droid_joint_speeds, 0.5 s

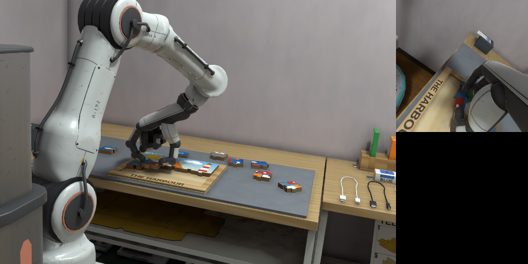R joints 15 16 100 7 97 -146, 532 2 33, -3 2 -100, -1 100 2, 23, tips 24 37 155, 24 98 156, 9 64 89, -14 60 80, -31 60 72. Torso joints 310. Base. Camera -592 -445 434, 93 27 -24, 29 -95 8

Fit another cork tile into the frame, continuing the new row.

[0.00, 0.01, 0.01, 0.01, -0.02, 0.00, 0.94, 0.000, 0.000, 0.000, 0.000, 0.000, 0.000, 0.000, 0.000, 0.000, 0.000, 0.000, 0.000, 0.000, 0.000, 0.000, 0.000, 0.000, 0.000, 0.000]
